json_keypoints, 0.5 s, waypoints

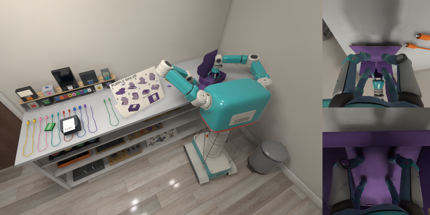R 519 -159 15, 0 0 -100, -92 39 0, 70, tips 0 -42 123, 43 0 123, 0 41 123, -42 0 123. L 388 122 64, 23 -56 -79, 44 79 -43, 36, tips 0 25 123, 25 0 123, 0 -25 123, -25 0 123. Base. Camera -615 736 973, 66 -19 -73, -28 -96 0
{"right": {"points": [519.0, -158.7, 135.2, 560.5, -176.4, 15.3, 477.8, -140.9, 15.1], "thumb": [0.0, -41.9, 123.2], "index": [42.6, 0.0, 123.1], "middle": [0.0, 41.5, 123.1], "ring": [-42.3, 0.0, 123.1]}, "left": {"points": [360.5, 189.1, 159.0, 400.1, 143.6, 51.6, 375.5, 99.4, 75.9], "thumb": [0.0, 24.7, 122.8], "index": [25.1, 0.0, 123.1], "middle": [0.0, -24.7, 122.8], "ring": [-24.6, 0.0, 123.0]}, "base": [0.0, 0.0, 0.000]}

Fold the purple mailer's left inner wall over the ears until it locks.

{"right": {"points": [517.6, -159.1, 118.8, 563.1, -178.5, -1.1, 473.0, -139.7, -1.4], "thumb": [0.0, -41.3, 123.2], "index": [35.6, 0.0, 123.4], "middle": [0.0, 48.8, 124.3], "ring": [-37.4, 0.0, 123.3]}, "left": {"points": [361.3, 191.3, 125.4, 399.2, 148.8, 16.2, 375.1, 104.0, 39.5], "thumb": [0.0, 24.3, 122.8], "index": [24.4, 0.0, 122.9], "middle": [0.0, -25.1, 122.9], "ring": [-24.8, 0.0, 122.9]}}
